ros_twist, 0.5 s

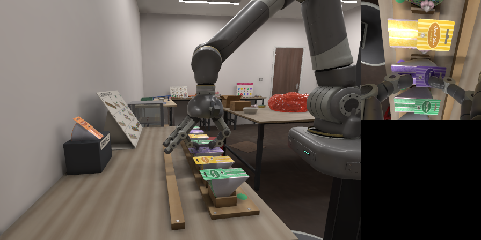R 483 114 867, 2 0 -100, 95 31 2, 28, tips 0 -27 158, 30 121 160, 0 25 160, -30 123 159. Base. Camera 453 682 1071, 18 -96 -19, -98 -18 -1

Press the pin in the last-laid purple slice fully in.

twist: {linear: {x: 0.000, y: 0.000, z: 0.019}, angular: {x: 0.00, y: 0.00, z: 0.00}}
gripper: {position: 0.031}
thumb: {thumb_x: 0.000, thumb_y: 0.000, thumb_z: 0.000}
index: {index_x: 0.000, index_y: 0.001, index_z: -0.002}
middle: {middle_x: 0.000, middle_y: 0.000, middle_z: 0.000}
ring: {ring_x: 0.000, ring_y: 0.004, ring_z: -0.005}
cmd_vel: {linear: {x: 0.000, y: 0.000}, angular: {z: 0.000}}
